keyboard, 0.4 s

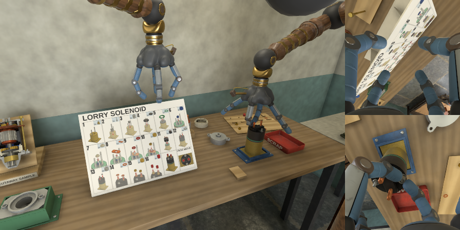R 347 429 780, -5 100 -6, 65 7 75, 10, tips 0 -14 163, 145 0 158, 0 15 163, -144 0 159. L -63 250 713, 0 100 0, 99 0 16, 83, tips 0 51 179, 52 0 179, 0 -51 178, -52 0 179. Base. Camera 569, -1 43 90, 100 3 0

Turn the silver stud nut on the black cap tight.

R> r1 i1 e14 l1 x10 thumb 0 6 -6 index -8 0 6 middle 0 -9 -9 ring 8 0 7
